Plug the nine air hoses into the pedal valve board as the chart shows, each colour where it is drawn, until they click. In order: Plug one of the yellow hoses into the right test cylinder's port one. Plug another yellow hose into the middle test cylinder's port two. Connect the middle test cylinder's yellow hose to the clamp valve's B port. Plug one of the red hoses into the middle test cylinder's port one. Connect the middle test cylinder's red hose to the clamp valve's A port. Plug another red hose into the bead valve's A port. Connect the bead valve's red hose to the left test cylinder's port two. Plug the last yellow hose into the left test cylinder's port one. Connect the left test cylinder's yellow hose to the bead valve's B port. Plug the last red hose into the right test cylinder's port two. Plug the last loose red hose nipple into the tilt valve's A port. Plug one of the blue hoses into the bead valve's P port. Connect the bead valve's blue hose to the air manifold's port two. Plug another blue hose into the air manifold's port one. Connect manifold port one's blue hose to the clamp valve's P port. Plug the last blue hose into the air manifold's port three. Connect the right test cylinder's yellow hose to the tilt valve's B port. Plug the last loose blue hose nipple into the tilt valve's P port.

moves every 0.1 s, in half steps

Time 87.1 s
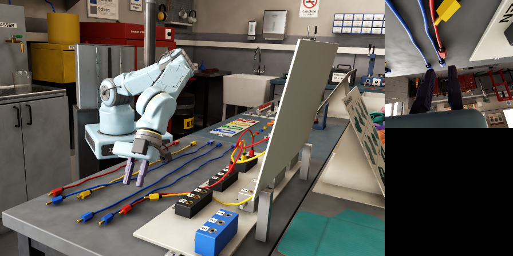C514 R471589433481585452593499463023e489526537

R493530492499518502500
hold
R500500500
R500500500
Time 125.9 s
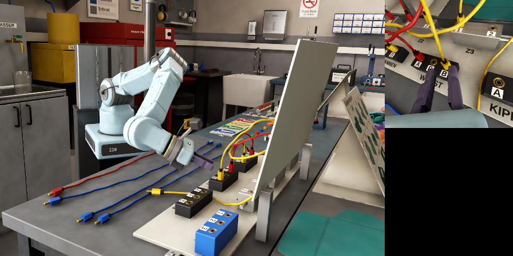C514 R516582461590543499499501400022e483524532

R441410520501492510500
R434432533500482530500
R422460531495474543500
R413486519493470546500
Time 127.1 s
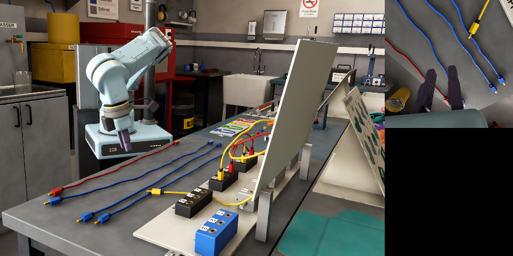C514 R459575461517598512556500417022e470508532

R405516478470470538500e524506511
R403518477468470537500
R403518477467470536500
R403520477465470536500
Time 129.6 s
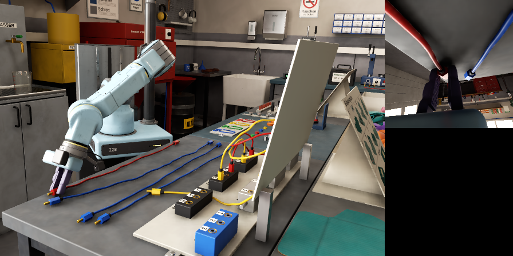C514 R420601448476588459586500449015e473518528

R504502497500500500500
hold
hold
hold
hold
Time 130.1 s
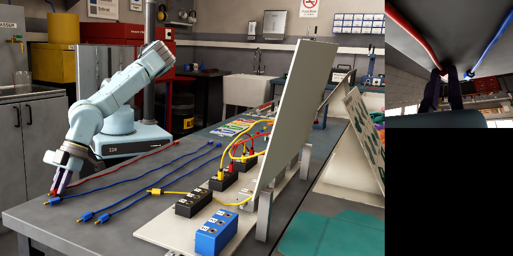C514 R420601447475588459586500449014e473519528

R503470506503504499500
R509438512507508495500
R516412518516516488500e507474520
R522402519526526482500
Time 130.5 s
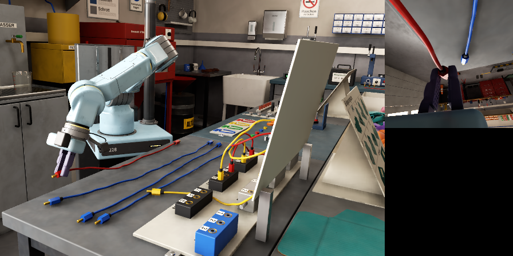C514 R423587450478592468581499441014e475514532

R540400519530532478500e475458509
R559400516530534473500e451438507
R581412510530536471500e444446502
R599426506529536468500
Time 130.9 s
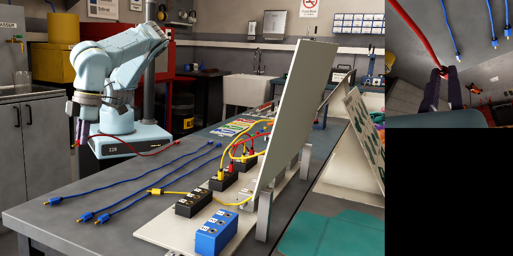C514 R437567453492599493563500422013e467504533

R611444501525536466500
R617456498524536465500
R622460498521536461500
R618462496517534459500
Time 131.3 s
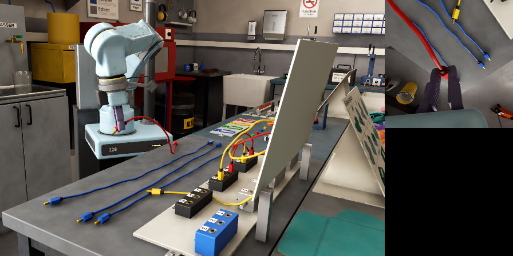C514 R462558452518598507539500408013e463506530

R620460497516536458500
R621462495514536458500
R621464491509534457500
R621468486507536458500e525516504
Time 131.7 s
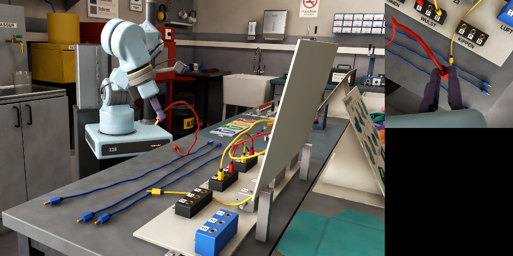C514 R488550451548588507514500401013e463508529

R622474480505536457500e533518506
R623478471501536457500e535518507
R618482464496536457500e538520509
R619490457494536456500e538524509
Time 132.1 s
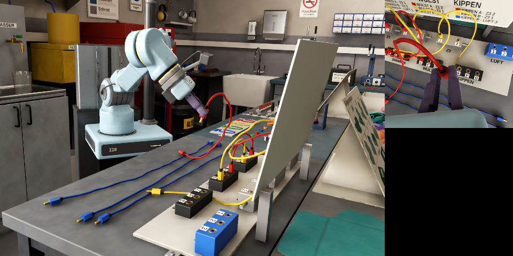C514 R510546445569572493490500400013e471512530

R616504454492538457500e542528511
R610520453489538458500e546534511
R595552458490530467500e542550502
R573584467494516481500e529568488
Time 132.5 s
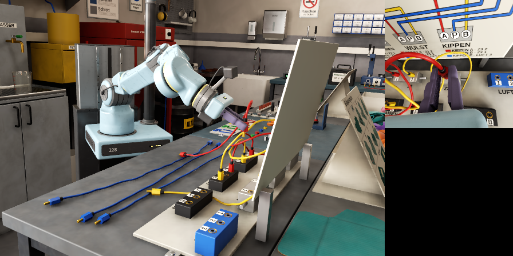C514 R535553435582549470465500406013e479521531

R544610478
R522622489499502497500
R507608495
R501582498
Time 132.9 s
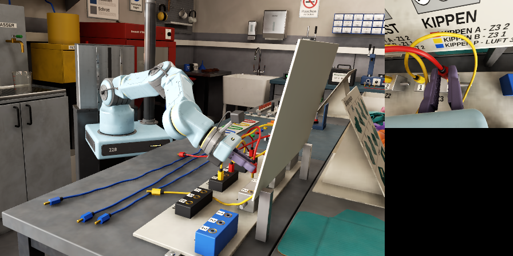C514 R539577433582547468464500407013e482535528

R498546499
R500518500
hold
hold
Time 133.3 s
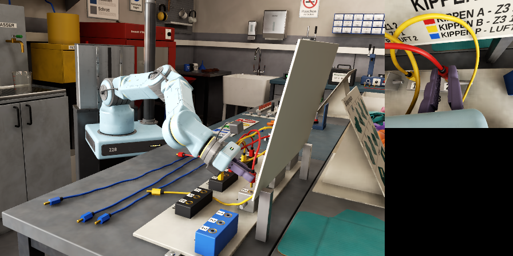C514 R539581433582547468464500407013e482538527

hold
hold
hold
hold
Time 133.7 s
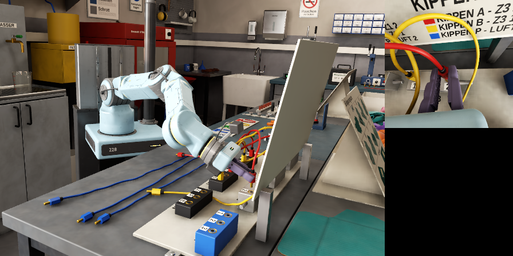C514 R539581433582547468464500407013e482538527

hold
hold
hold
hold
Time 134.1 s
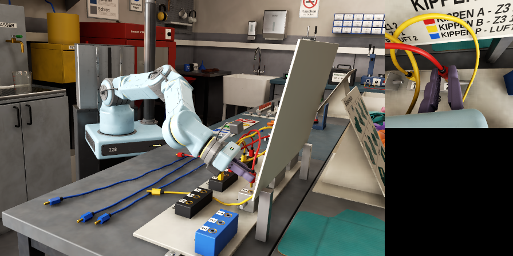C514 R539581433582547468464500407013e482538527

R502506501
R502514501502500501500
R503516499
R501512498
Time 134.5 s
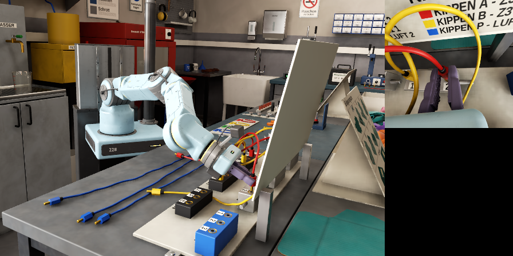C514 R540583433582548469464501407013e482539527

R500510500
R500510500
R500508500
hold
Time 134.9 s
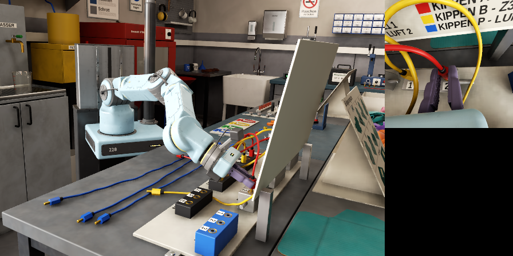C514 R540585433582547469464501407013e482540526

hold
R500504500501502503500
hold
hold
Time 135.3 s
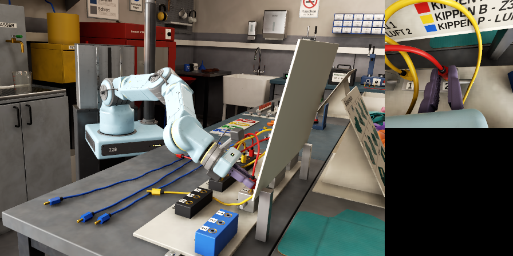C514 R540585433582548468463501407013e482540527

R500512500e504512500
R500522500e504518497
R500532500e503520495
R500532500
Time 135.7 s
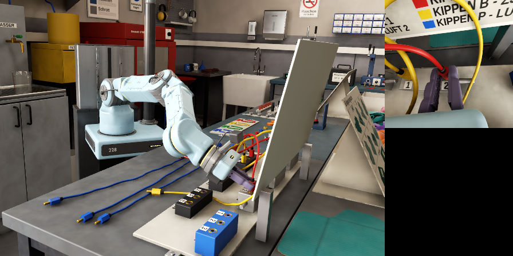C514 R540586433582547468463500407013e483542527

R500532500501500503500
hold
R500512500
R500502500
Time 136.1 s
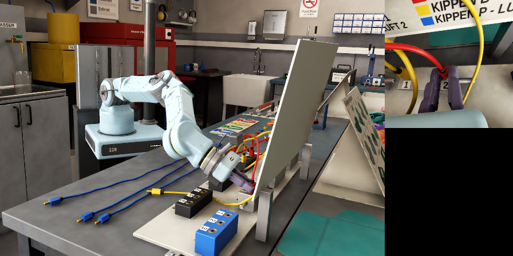C514 R540587433582547468463501407013e483542526

R500500500
hold
hold
R500500500500500500510
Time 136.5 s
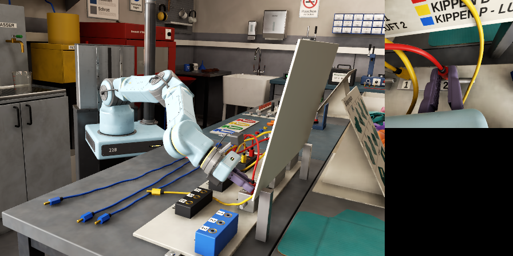C514 R540587433582548468463500407014e483542527

R500500500500500500506
hold
hold
R489488503
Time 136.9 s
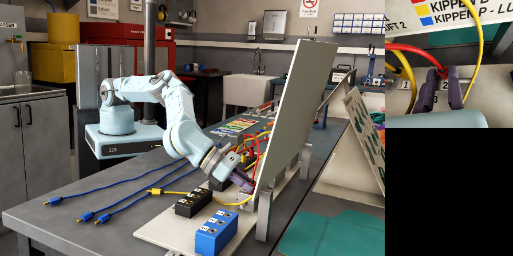C514 R539587433582548468463500407020e483542527

R469466506
R457432504
R459402496
R463384489e478444504
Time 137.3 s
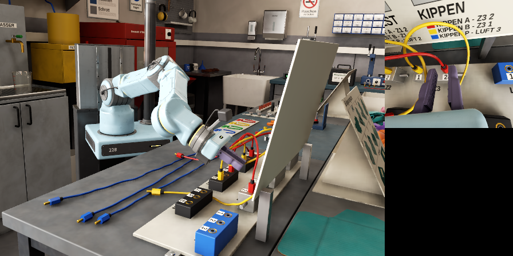C514 R531570433582548468463500407020e481530528

R467378489e475452500
R458390498502500501503e475446505
R433398511e477428517
R410428528501500503500
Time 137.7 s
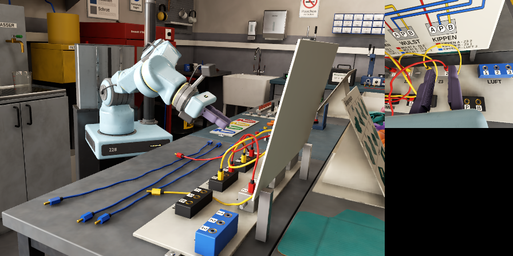C514 R519548434582548468463501407023e476517530

R398462545502500505500
R396490562507504517500
R402510576515510535500
R423526592522512548500e529442577
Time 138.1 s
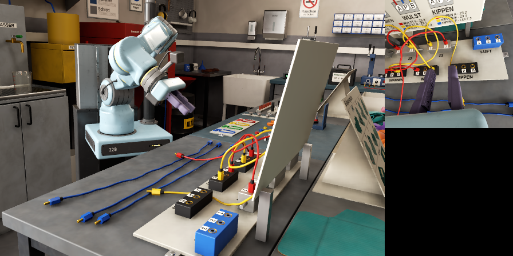C514 R498546448570564468458501409023e474499541

R449542607524514552500e549460586
R477554615526514553500e562476591
R496558616527514551500e572494589
R507560617530514550500
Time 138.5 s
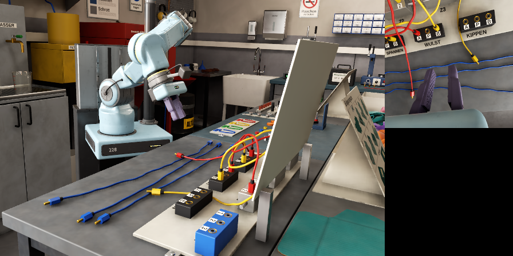C514 R493556473539589478449501414023e486493560

R513562619530514550500
R510560619531514548500
R511562622532516549500
R510562619535516549500
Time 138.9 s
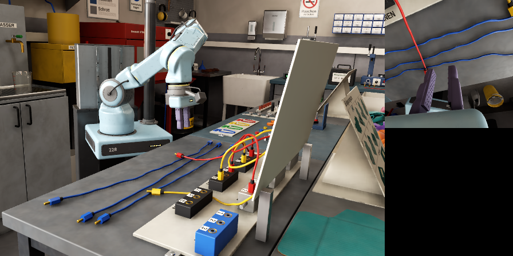C514 R495569498504600497440500420023e500498577

R511562618536514547500e556554556
R507570613537514545500
R504582607538514543500
R499584581533512536500
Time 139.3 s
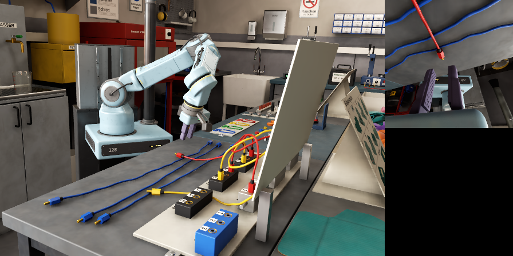C514 R496584521474594524432500427023e511510586

R494572545520506522500
R494554519512502511500
R496526507
hold
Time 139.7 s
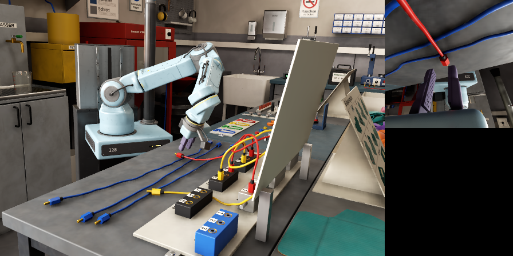C514 R495593525468589532430500428023e514518585

hold
hold
R488522509500504500500
R476542519498508499500
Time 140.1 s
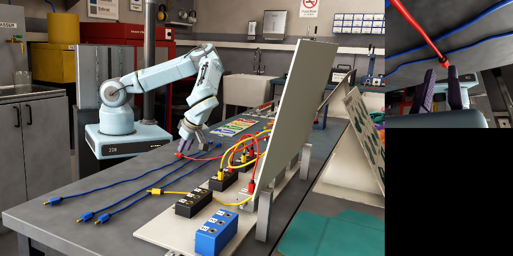C514 R494596526469589532429500430023e515519586

R480542516
R491526509
R498512504
R503504504
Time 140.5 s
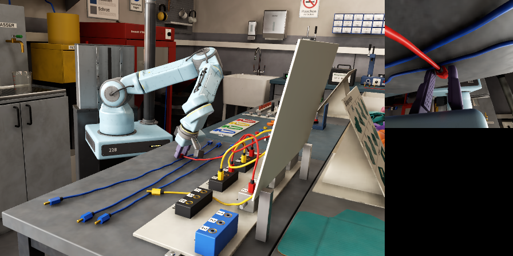C514 R492601528470590532428500431023e517523587

hold
hold
R500500500500500500477
hold
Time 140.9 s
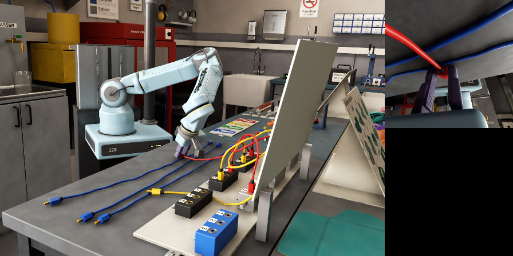C514 R492601529470590532428500431017e517523587

hold
hold
hold
hold
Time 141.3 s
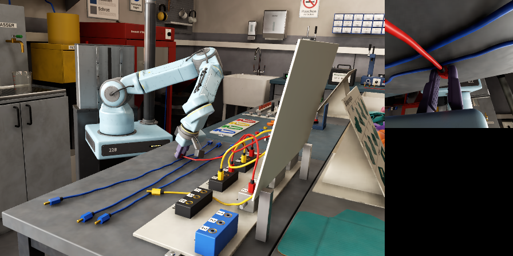C514 R492601529470590532428500431015e517523587

hold
hold
R506470494498498499500
R509438487494496494500
R513408475484490482500
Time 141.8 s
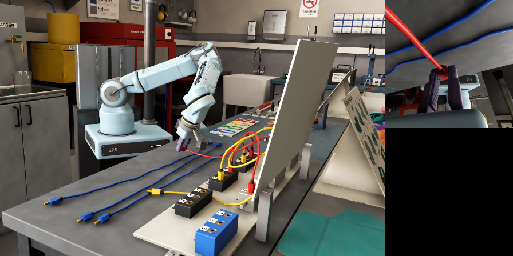C514 R493592526472592528429500429015e515518588

R515394460476484473500
R508394443471482469500e458422514
R502400426471480466500e454430496
R496412411472480464500
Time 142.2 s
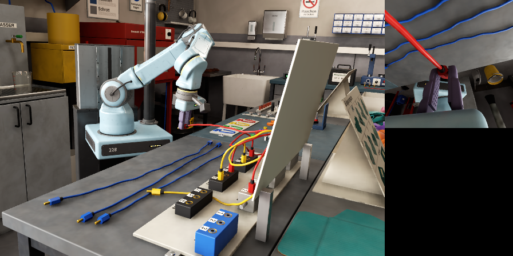C514 R495570513493600506440500420015e506501590

R491420404474482463500
R487426398475482462500
R487430398475480462500
R488430396476480460500
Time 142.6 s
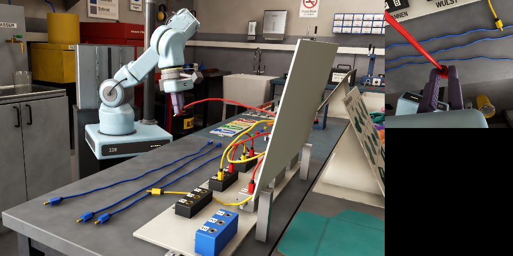C514 R492554491521597489453500412015e492489578

R490432397479480459500
R496436393482480458500
R507444390482480458500
R525456386483480456500e451532398
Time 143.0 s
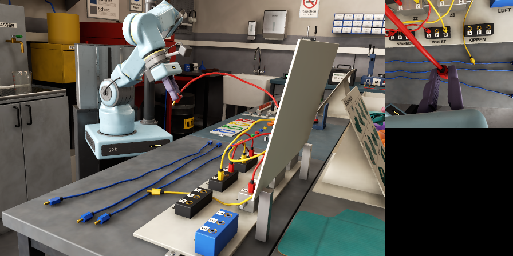C514 R492540468551584481466500406015e477486560

R543474387485480456500
R560500394488480455500
R567526406490482456500
R561562426491482454500
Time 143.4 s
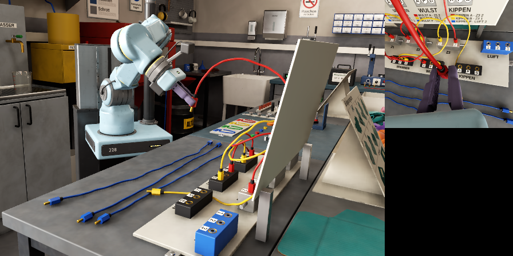C514 R505542446577562484480500402015e469500538

R547592446492482457500
R530612466496488470500e493588442
R518620483e508576464
R513628493500498496500e513570473
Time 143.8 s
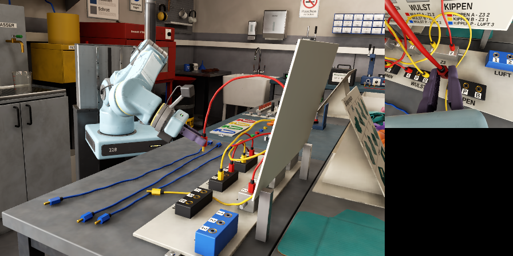C514 R511562440587548488487500401015e467518525

R507622495501500498500
R504598497
R504572500
R502538501
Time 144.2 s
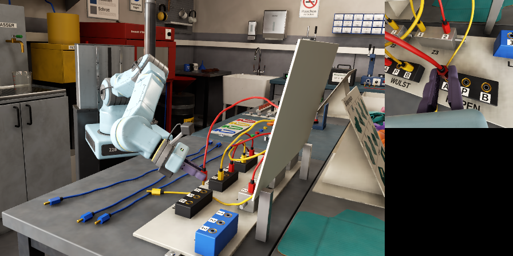C514 R512585439588547489487500401015e468530521

hold
hold
hold
hold
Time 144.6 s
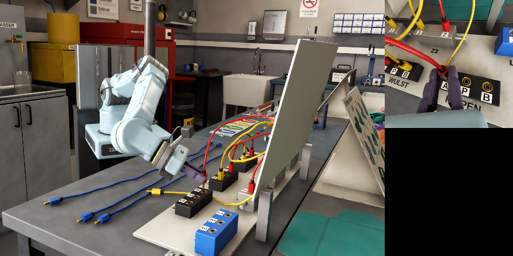C514 R512585439588547489487500401015e469530521

R500500500
hold
hold
hold
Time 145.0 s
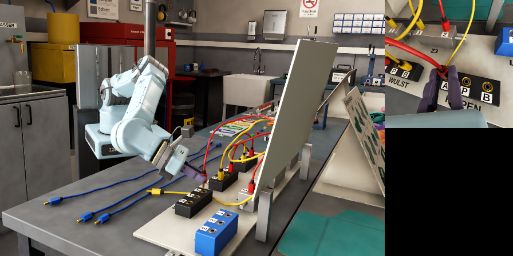C514 R512585439588547489487500401015e469530521

hold
hold
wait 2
R503506499
R504512500503500499500
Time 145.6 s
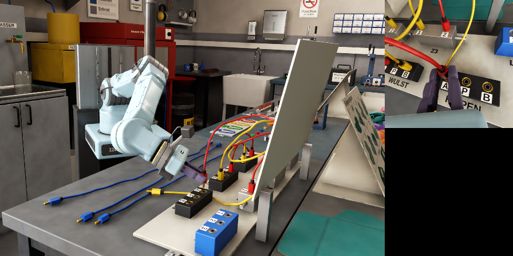C514 R512585439588547489487500401015e469531521

R502514501
R500510500
R500512500
R500514500
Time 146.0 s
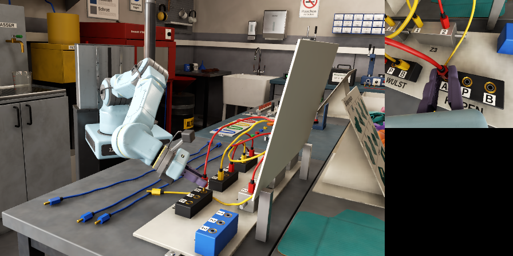C514 R512588439588547489487501401015e469533520

hold
hold
hold
R500512500
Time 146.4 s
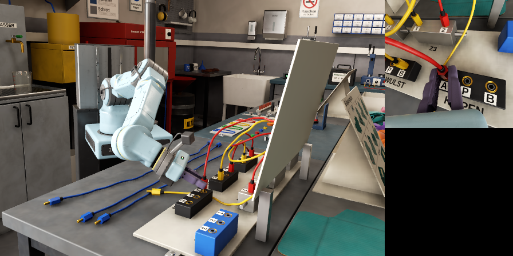C514 R512589439588547489487501401015e468533520

R500522500
R500530500
R500532500
R501532498
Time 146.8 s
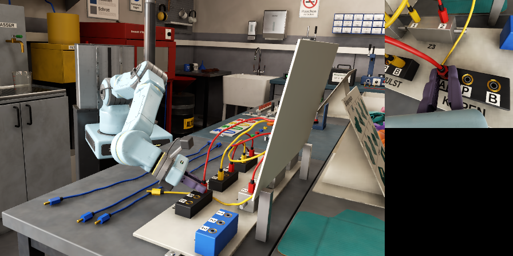C514 R512592439589545489487501401015e468535519

R501522498
R500510500
R500500500
R500498500
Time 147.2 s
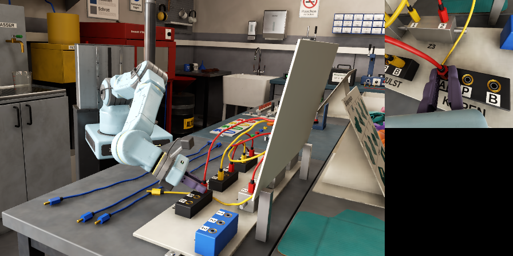C514 R512592439588546489487501401015e468535519

hold
hold
hold
R500498500500500500510
R500498500500500500506
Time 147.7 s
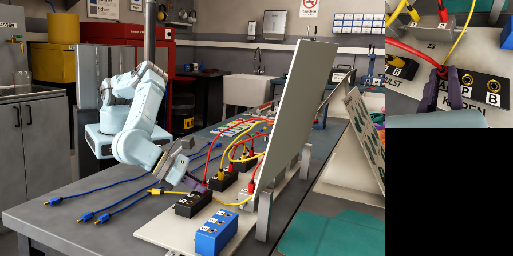C514 R512591439588547489487501401018e468534520

hold
R500500500
R496496500
R471480503e496484503
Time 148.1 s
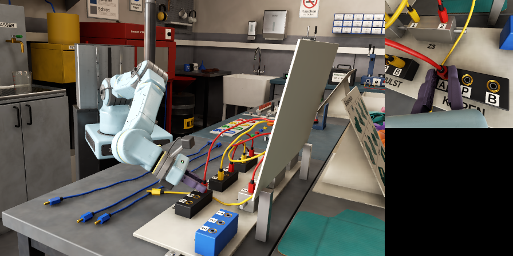C514 R512591439588547489487501401021e468534520

R447456505
R441420513500494504500
R443398521500486509500
R450418530498468520500e473460504
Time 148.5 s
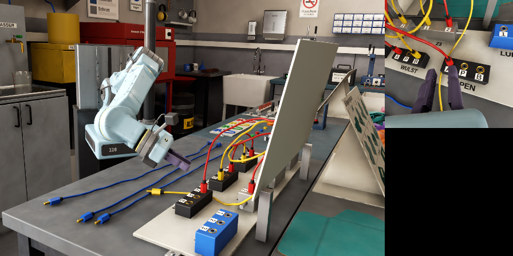C514 R500576442587549493492501400021e464522522

R454456534499448531500e468500487
R465482544495436538500
R482494563489430542500
R505502580483426543500
